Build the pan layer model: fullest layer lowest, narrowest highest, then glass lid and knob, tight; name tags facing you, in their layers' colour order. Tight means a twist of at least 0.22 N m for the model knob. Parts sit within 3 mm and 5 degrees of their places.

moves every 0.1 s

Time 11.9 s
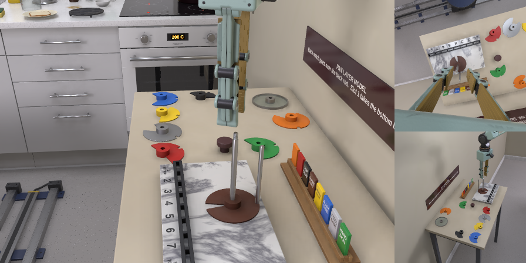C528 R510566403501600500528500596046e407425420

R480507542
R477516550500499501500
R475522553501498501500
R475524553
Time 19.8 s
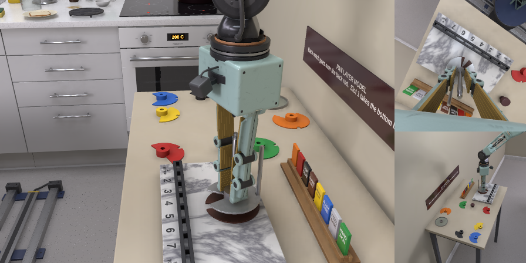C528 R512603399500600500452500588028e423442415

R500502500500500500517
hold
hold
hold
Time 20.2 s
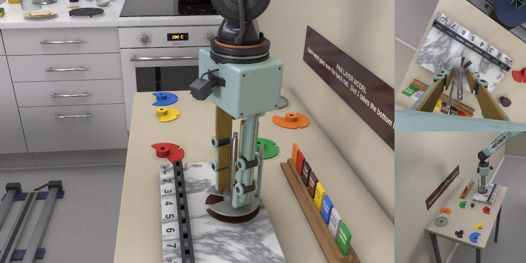C528 R512604399500600500452500588046e423442415

hold
hold
R500489500
R500475500
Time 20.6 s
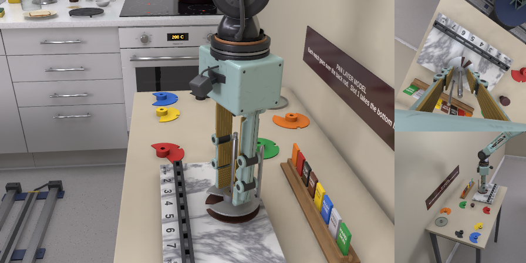C528 R512601399500600500452500588046e423441415

R499457500
R500446500
R500439500
R501441501
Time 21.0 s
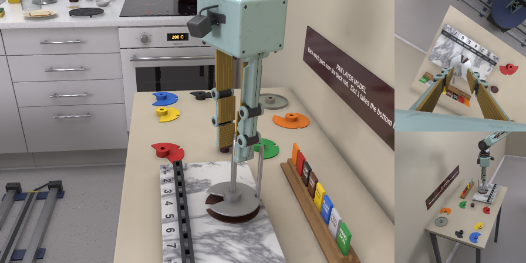C528 R511577399501600500452501588046e413431417

R503454506501502501500
R507469514501504500500
R513488527501507500500
R518501539500511499500
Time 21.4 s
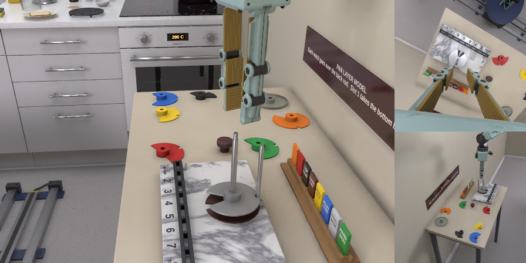C528 R514566405501600501457500590046e409427420

R524513548500514499500
R526517554501516498500
R526520556501517497500
R525521556501517496500
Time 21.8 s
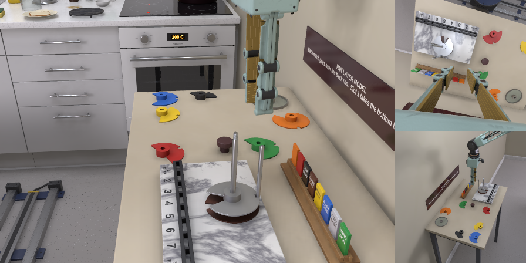C528 R526573430504600500482501598046e417434432

R526521556501516496500
R526522555501516496500
R526521555501517496500
R526521555501517496500
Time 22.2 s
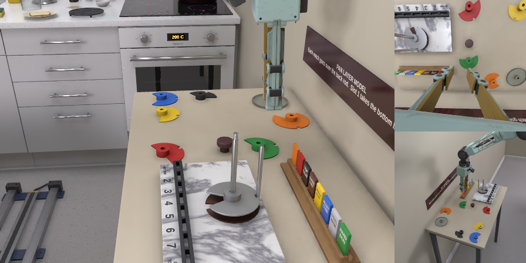C528 R537582454507600498508502600046e425443445

R526521555501516496500
R526522556501516496500
R526522555500516495500
R526522555500516495500
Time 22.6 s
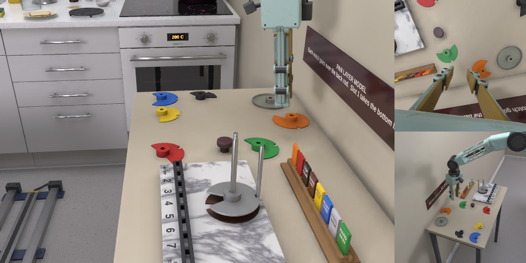C528 R548591477510599495532502595046e433455460

R526521554500516496500
R525521551500515496500
R520523540500512496500
R513522527500508496500
